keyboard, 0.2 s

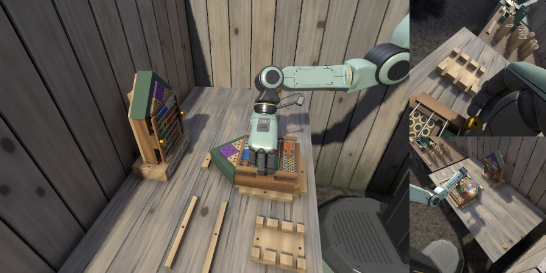R 141 524 530, 0 100 0, -31 0 -95, 21, tips 20 35 148, 31 75 150, 8 76 150, -13 48 80. Base. Camera 637, -6 59 80, 99 10 0

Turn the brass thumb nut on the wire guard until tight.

> a1 e3 x17 thumb 1 10 -2 index 0 -5 -1 middle 0 -5 -2 ring 0 0 -3
